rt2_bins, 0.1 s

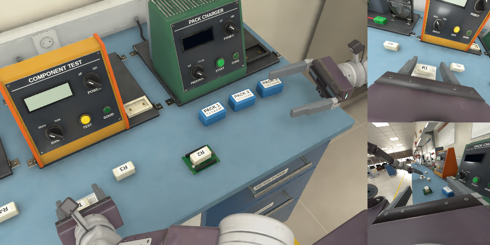R 440 -127 151, 25 97 -7, 97 -25 4, 110. L 478 395 64, 83 0 -56, 0 -100 -1, 70. Camera 48 388 793, 53 -32 -78, -51 -86 0

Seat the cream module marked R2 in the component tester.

0 128 128 128 128 128 128 0 127 110 130 126 131 128 93
